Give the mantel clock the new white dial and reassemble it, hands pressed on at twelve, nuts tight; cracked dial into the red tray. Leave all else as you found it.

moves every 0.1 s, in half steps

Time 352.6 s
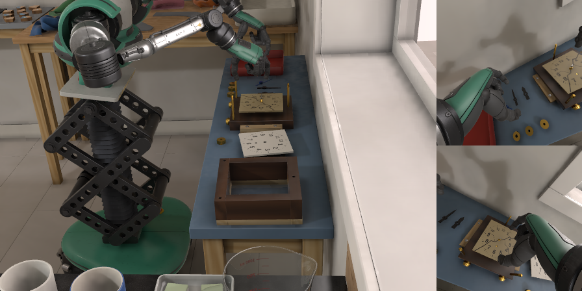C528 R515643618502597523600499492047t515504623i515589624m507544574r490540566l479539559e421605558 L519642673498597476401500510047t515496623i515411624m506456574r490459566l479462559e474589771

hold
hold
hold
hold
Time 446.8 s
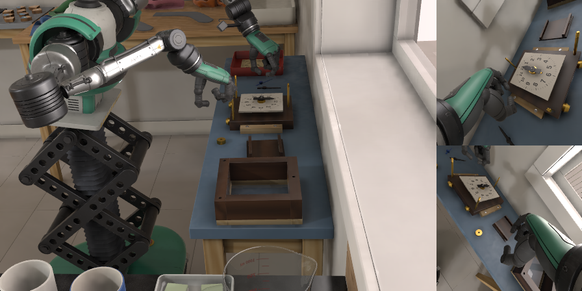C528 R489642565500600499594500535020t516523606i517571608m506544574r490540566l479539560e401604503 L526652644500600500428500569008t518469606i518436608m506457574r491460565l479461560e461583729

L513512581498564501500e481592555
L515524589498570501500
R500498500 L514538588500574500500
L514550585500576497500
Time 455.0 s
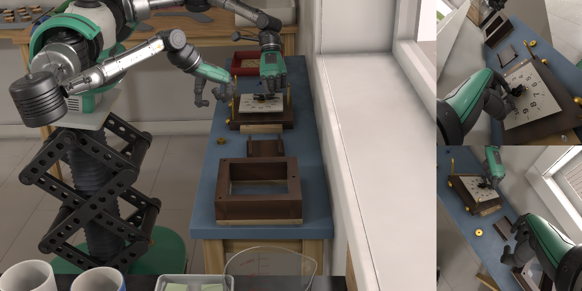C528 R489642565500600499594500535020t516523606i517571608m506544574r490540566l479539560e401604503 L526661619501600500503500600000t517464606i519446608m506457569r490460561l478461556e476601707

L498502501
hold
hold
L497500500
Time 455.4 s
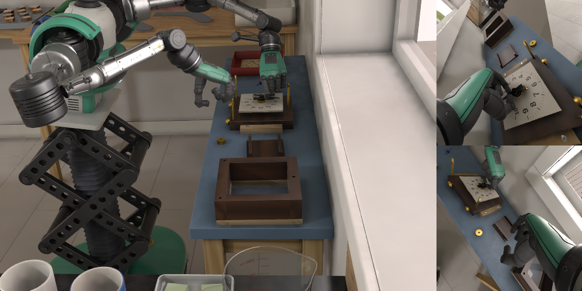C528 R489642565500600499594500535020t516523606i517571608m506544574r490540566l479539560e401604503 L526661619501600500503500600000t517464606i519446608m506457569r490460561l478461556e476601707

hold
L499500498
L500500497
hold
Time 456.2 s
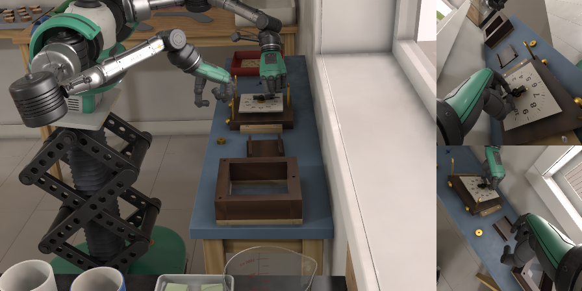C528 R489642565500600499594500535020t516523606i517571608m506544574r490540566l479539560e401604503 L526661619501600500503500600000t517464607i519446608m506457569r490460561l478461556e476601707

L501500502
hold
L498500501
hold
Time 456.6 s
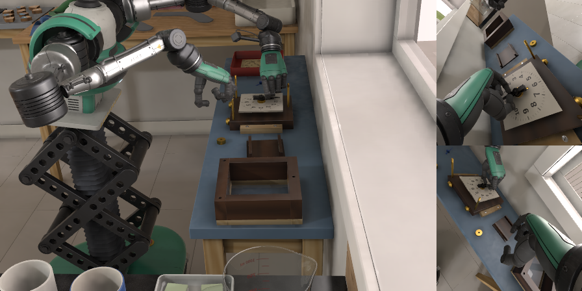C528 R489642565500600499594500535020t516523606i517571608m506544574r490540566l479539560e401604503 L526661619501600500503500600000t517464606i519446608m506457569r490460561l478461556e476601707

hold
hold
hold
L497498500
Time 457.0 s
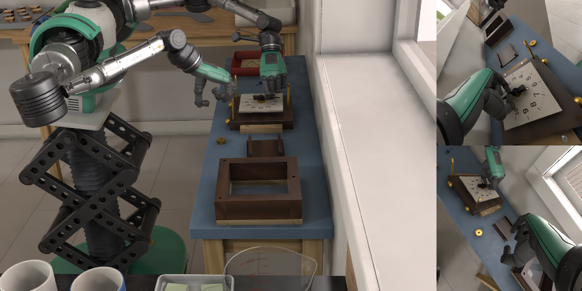C528 R489642565500600499594500535020t516523606i517571608m506544574r490540566l479539560e401604503 L526661619501600500503500600000t517464606i519446608m506457569r490460561l478461556e476601707

hold
hold
hold
Lt500499500i500502499
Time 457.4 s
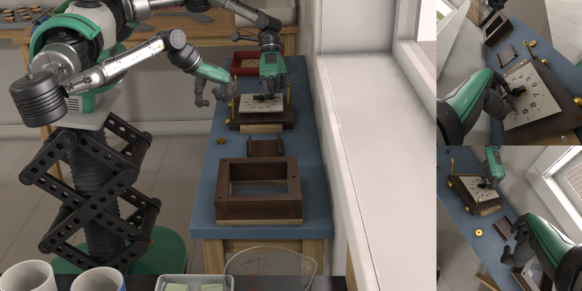C528 R489642565500600499594500535020t516523606i517571608m506544574r490540566l479539560e401604503 L526661619501600500503500600000t517464607i519446608m506457569r490460561l478461556e476601707

Lt500499500i500501500
Lt500501500i500499500
Lt500502500i500498500
Lt500503500i500497500
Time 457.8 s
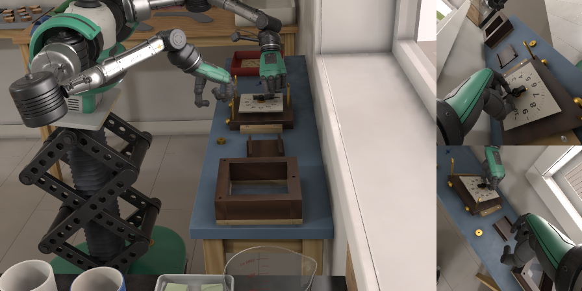C528 R489642565500600499594500535020t516523606i517571608m506544574r490540566l479539560e401604503 L526661619501600500503500600000t517465607i519445608m506457569r490460561l478461556e476601707

Lt500507500i499491500m500500502r500500502l500500501
Lt500511500i498487500l500500502
Li498489500m500500502r500500503
Lt500505500m500500503l500500502
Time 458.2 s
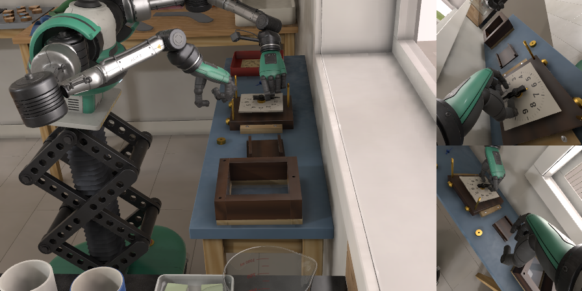C528 R489642565500600499594500535020t516523606i517571608m506544574r490540566l479539560e401604503 L526661619501600500503500600016t517476607i517432608m506457571r490460564l478461558e476601707

Lt500501500m500500503r500500502
L498498501r500500502
L498494501l501500501
L497486500
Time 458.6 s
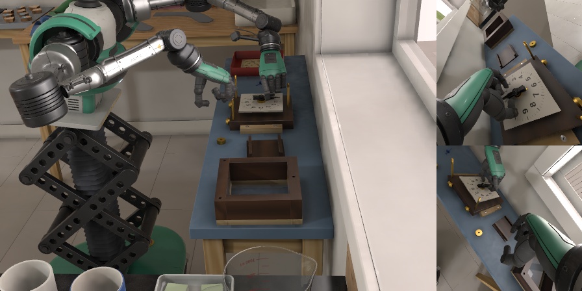C528 R489642565500600499594500535020t516523606i517571608m506544574r490540566l479539560e401604503 L526660619501600500503500600017t517476607i517431608m506457574r490460566l479461559e476601707

L494478500
L493474501e497480505
L491474502
L491482502500480500500
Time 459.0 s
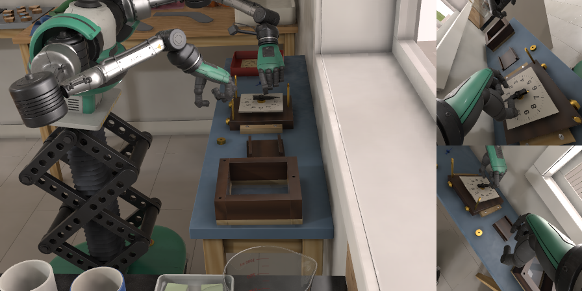C528 R489642565500600499594500535020t516523606i517571608m506544574r490540566l479539560e401604503 L524655619501600500502500600017t517476607i517431608m506457574r490460566l479461559e476598708

L496490501500444500500
L498496501500420500500e478426521
L498496501498420501500e476404496
L499498498498426501500
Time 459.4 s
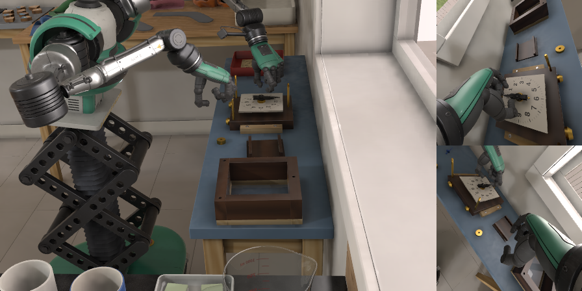C528 R489641565500600499594500535020t516523606i517571608m506544574r490540566l479539560e401604503 L524655620500600500451500587017t517476607i517431608m506457574r490460566l479461559e472585711

L500498500500448500500
hold
L501500502500494500500
hold
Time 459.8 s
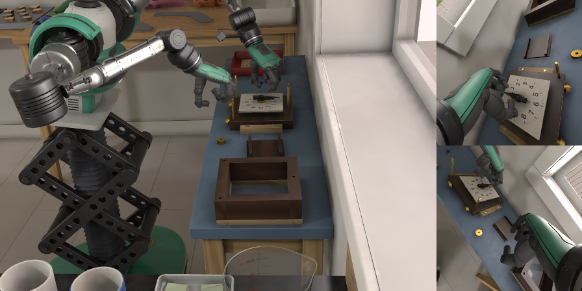C528 R489642565500600499594500535020t516523606i517571608m506544574r490540566l479539560e401604503 L524655620500600500437500578017t517476607i517431608m506457574r490460566l479461559e470576708

hold
L499498498
hold
hold
L500500497
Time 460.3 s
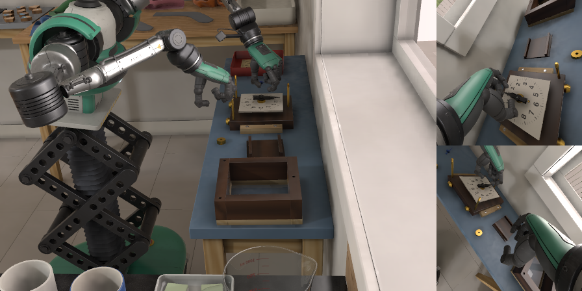C528 R489642565500600499594500535020t516523606i517571608m506544574r490540566l479539560e401604503 L524655620500600500437500578017t517476607i517431608m506457574r490460566l479461559e470576707

hold
hold
hold
L497498500500472500500
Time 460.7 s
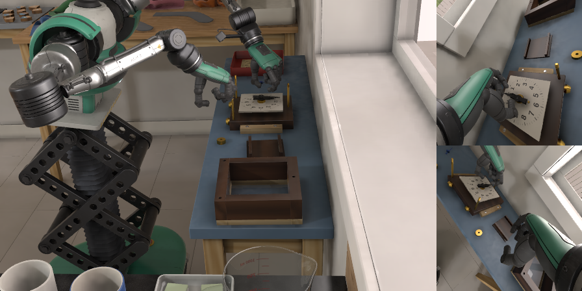C528 R489642565500600499594500535020t516523606i517571608m506544574r490540566l479539560e401604503 L524655619500600500437500578017t517476607i517431608m506457574r490460566l479461559e470576707

L498498501500442500500
L500498500500426500500e492466460
L499500498500412500500e512512474
L500502500499406498500
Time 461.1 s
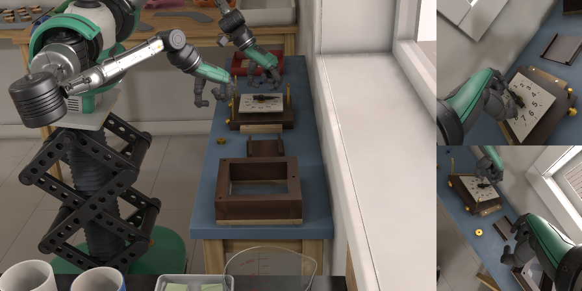C528 R489642565500600499594500535020t516523606i517571608m506544574r490540566l479539560e401604503 L523655619499600500408499538017t517476607i517431608m506457574r490460566l479461559e469570700

L495510507500436497500
L486520509502474499500
L485524507
L491520505
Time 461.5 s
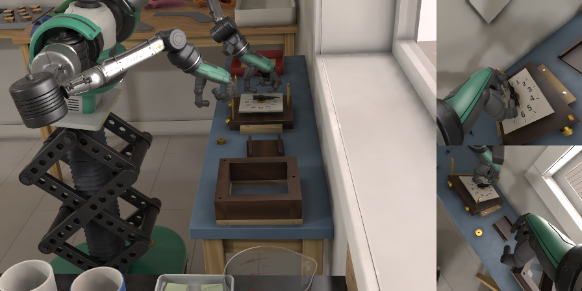C528 R489642565500600499594500535020t516523606i517571608m506544574r490540566l479539560e401604503 L522658621501600500401501510017t517476607i517431608m506457574r490460566l479461559e470571695

L497514503
L500510500
L500508500
hold
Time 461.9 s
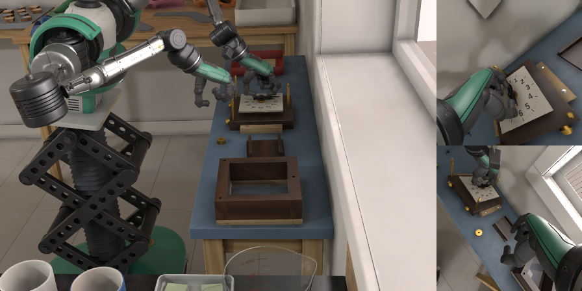C528 R489642565500600499594500535020t516523606i517571608m506544574r490540566l479539560e401604503 L521661621501600500401501511016t517476606i517431608m506457574r490460566l479461559e471572695

L498504501500496500500i500499500
L498504501500494500500
L498506501
L500510500
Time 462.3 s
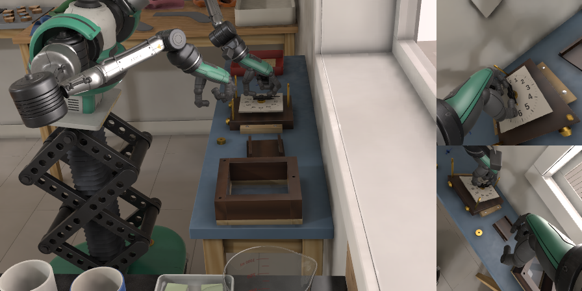C528 R489642565500600499594500535020t516523606i517571608m506544574r490540566l479539560e401604503 L521661621501600500400501508016t517475606i517431607m506457574r490460566l479461559e471572694

L500514500
L498516501
L498520501
L498524501i500499502e508518504
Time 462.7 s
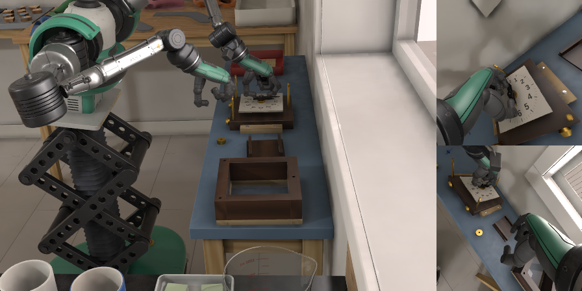C528 R489641565500600499594500535020t516523606i517571608m506544574r490540566l479539560e401604503 L521661621501600500400501508016t517475605i517430606m506457574r490460566l479461559e471573694

L498526501e512528505
L501530502e512528505
Lt501497501i500502501m500500499r500500499l500500499e508520501
Lt501494500i501505500m500500497r500500497l500500497
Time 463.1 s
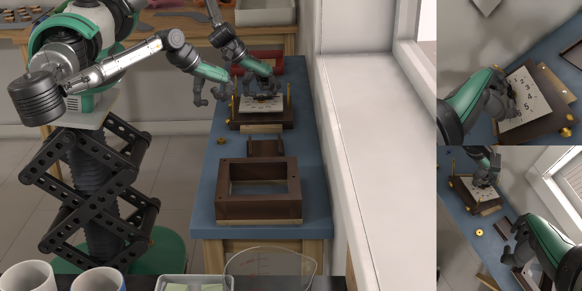C528 R488641565501600499594500535020t516523606i517571608m506544574r490540566l479539560e401604503 L521661621502600499400502508016t516475605i517430606m506457574r490460566l479461559e472576696

Lt501492499i501507499
Lt501492499i501507499m500500497r500500497l501500497
L498524501t502491499i501507499m500500497r500500497l501499498
L496508501t502486497i502513496m500500497l500499498
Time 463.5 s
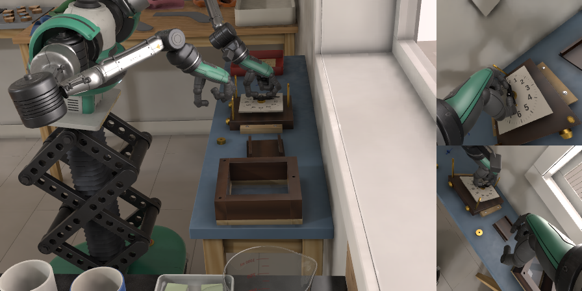C528 R489642565500600499594500535020t516523606i517571608m506544574r490540566l479539560e401604503 L522662621502600499400502508008t516470602i518435604m506457570r490460562l479460556e472576696

L495488504t502485497i502514496m500500497r500500497l500500498
L503458516501506502500t502488497i501509498m500500497l500500498
L504436536500512500500t500512505i498488506m500500503r500500502l500501502
L502452568500522500500t500515506i498488506e467480585
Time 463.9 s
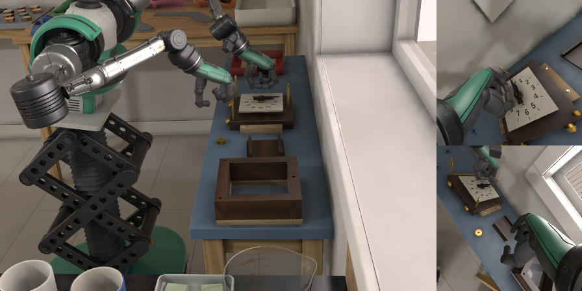C528 R490642565500600499594500535020t516523606i517571608m506544574r490540566l479539560e401604502 L522655624501600500401501512000t518460602i519444603m506457567r490460560l479460554e470573702

L505480593500532500500t499513504e465508608
L505498569498524501500m500499505r500500502l500500502e476520583
Lr500500502
L502500499r500500502l500500502
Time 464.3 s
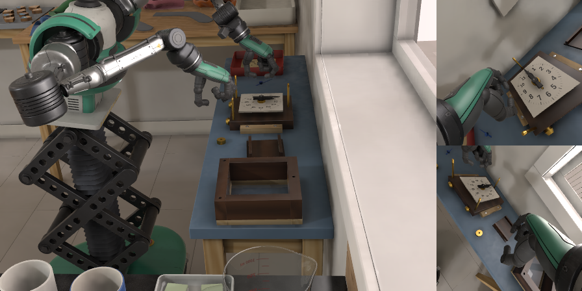C528 R489641565500600499594500535020t516523606i517571608m506544574r490540566l479539560e401604503 L523653638501600499404501527012t517473606i518434608m506456573r490460563l478461557e465575718

Lm500500501r500500502
L499498498l500500502
Lr500500502
L500500503l501500501
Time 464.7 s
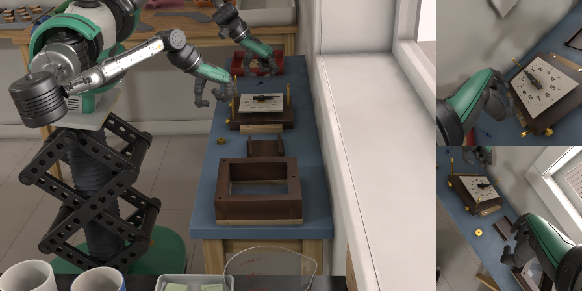C528 R489642565500600499594500535020t516523606i517571608m506544574r490540566l479539560e401604502 L522652637501600500404501527012t517473606i518434608m506456574r490460566l478461559e465575717

L503500531500510500500
L506500576500524500500e466540584
L508504606500534500500e448558609
L507512614500536500500e441566601
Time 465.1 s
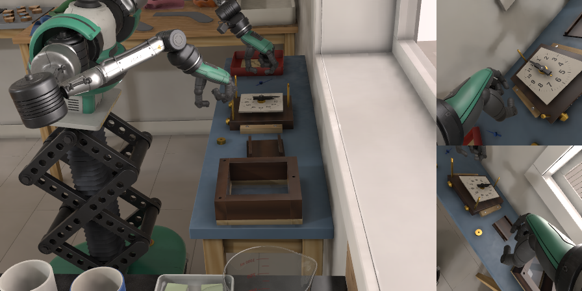C528 R489642565500600499594500535020t516523606i517571608m506544574r490540566l479539560e401604502 L524652650501600500408501540012t517473606i518434608m506456574r490460566l479461560e459581731

L507524609500536500500e442556580
L508536603501536502500
L505546600501536502500
L506546597500536500500
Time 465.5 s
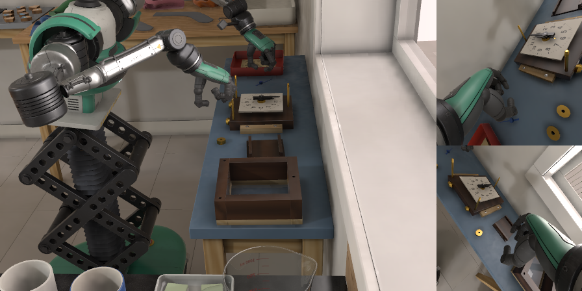C528 R489642565500600499594500535020t516523606i517571608m506544574r490540566l479539560e401604503 L525659672500600500422500562012t517473606i518434608m506456574r490460566l479461560e447592745

L506542589500532500500
L506534573502526499500
L503522544502516499500
L500510518
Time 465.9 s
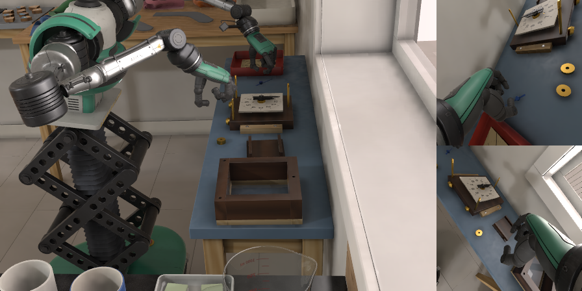C528 R489642565500600499594500535020t516523606i517571608m506544574r490540566l479539560e401604503 L527667687501600500434501575012t517473606i518434608m506456574r490460566l479461560e442599749

L500500503
hold
hold
L499516498
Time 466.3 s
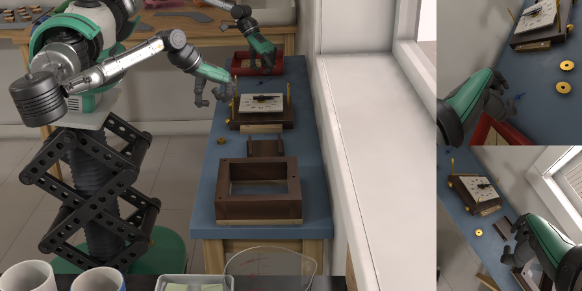C528 R489642565500600499594500535020t516523606i517571608m506544574r490540566l479539560e401604503 L527667688501600500435500576012t517473606i518434608m506456574r490460566l479461560e442599750

L499536498e509502495
L500544500
L502534499
L500528500
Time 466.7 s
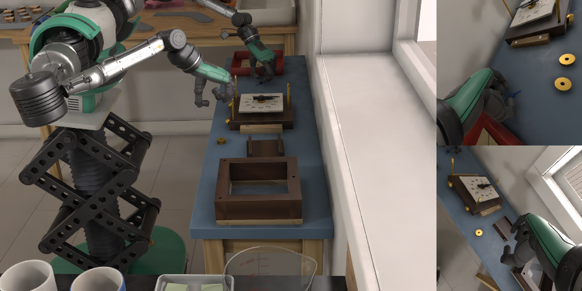C528 R489642565500600499594500535020t516523606i517571608m506544574r490540566l479539560e401604503 L527674687500600500435500576012t517473606i518434608m506456574r490460566l479461560e444600748

L500522500
L498516501
hold
hold
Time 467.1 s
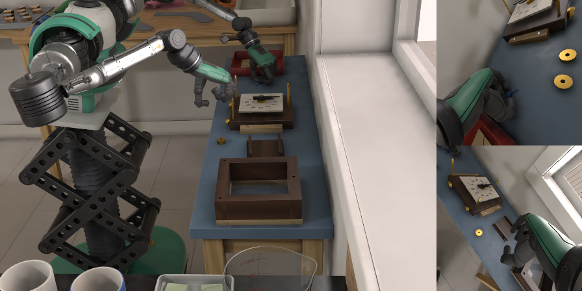C528 R489642565500600499594500535020t516523606i517571608m506544574r490540566l479539560e401604503 L527677687501600500435501576012t517473606i518434607m506456574r490460566l479461560e445601748

Lt500496500i500503501
Lt500495500i500504501
hold
Li500504500
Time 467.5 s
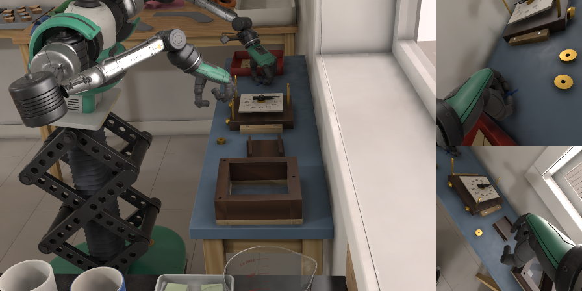C528 R489642565500600499594500535020t516523606i517571608m506544574r490540566l479539560e401604503 L527677687501600500435501576006t517468606i518437607m506456574r490460566l479461560e445601748

Lt500498500i500505500
hold
Lt500498500i500504501
Lt500497500i500504501
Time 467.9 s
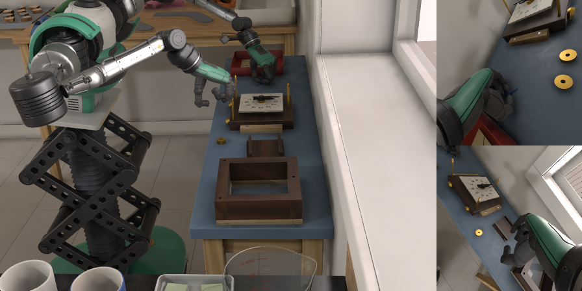C528 R489642565500600499594500535020t516523606i517571608m506544574r490540566l479539560e401604503 L527677687501600500435501576002t517466606i518442608m506456574r490460566l479461560e445601748

Li500504500
Lt500500499i500501499m500500499r500500499
Lt501500498i501502498m500500497r500500497l500500498
Lt501498499i501503499
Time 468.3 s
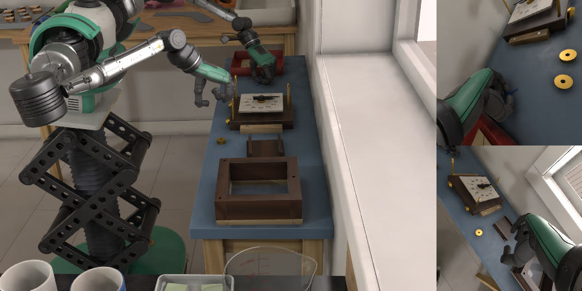C528 R489642565500600499594500535020t516523606i517571608m506544574r490540566l479539560e401604503 L527677687501600500435501576001t517466606i519443607m506456572r491460565l479461559e445601748

Lt501497499m500500497r500500497l500500497
Li500502500m500500497r500500497
Lm500500497l500500498
L497502500m500500497r499499498l500499498
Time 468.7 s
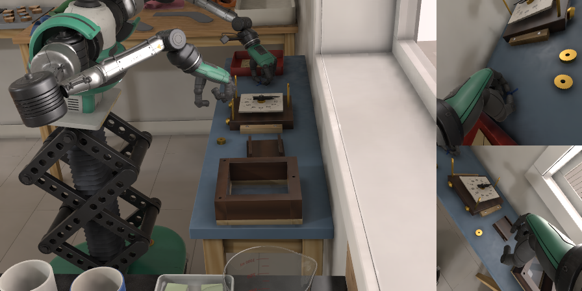C528 R489642565500600499594500535020t516523606i517571608m506544574r490540566l479539560e401604503 L527677687501600500435501576001t518466606i519443607m506456569r491460562l479461556e445601748

L498498501
L498490501
L500484500
L500478500
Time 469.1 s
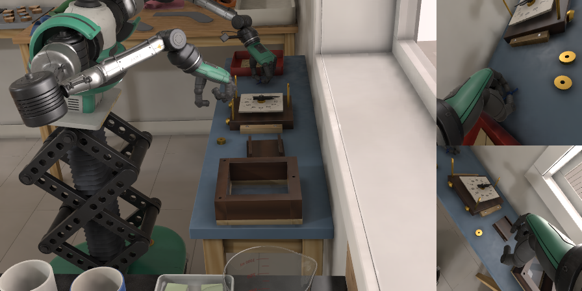C528 R489642565500600499594500535020t516523606i517571608m506544574r490540566l479539560e401604503 L527675688501600500435500576001t518466606i519443608m506456567r490459561l478460555e444601748

L500476500
L499472490500502500500
L498464463500512500500
L496458439500520500500e524478482
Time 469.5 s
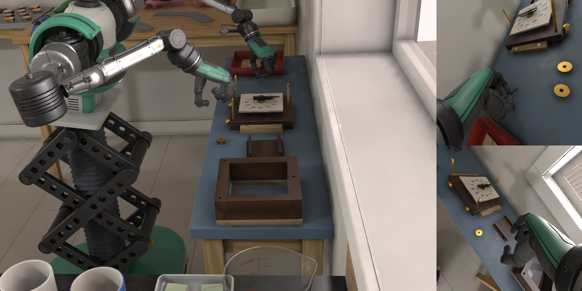C528 R489642565500600499594500535020t516523606i517571608m506544574r490540566l479539560e401604503 L526668683501600500439501579001t518466606i519443608m506456567r490459561l478460555e444599748

L497454424500526500500
L496450420500526500500
L493452420498526501500
L494452419498526501500
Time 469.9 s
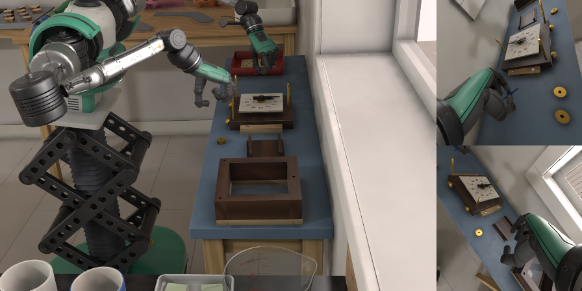C528 R489642565500600499594500535020t516523606i517571608m506544574r490540566l479539560e401603503 L525658666500600500455500589001t518466606i519443608m506456567r490459561l478460555e452595742

L496460417500528500500e543482458
L495470416500528500500e544484453
L494486411500530500500e544494450
L495494407499530498500e548500442
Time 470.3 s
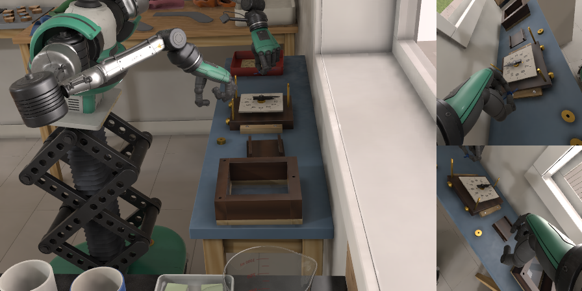C528 R489641565500600499594500535020t516523606i517571608m506544574r490540566l479539560e401604503 L524653648501600500475500597001t518466606i519443608m506456567r490459561l478460555e461592733

L491510408500530500500e550508435
L494510409500530500500e544512434
L495510407498530501500e542514428
L494510411498530501500i501503499r500499499e538516427
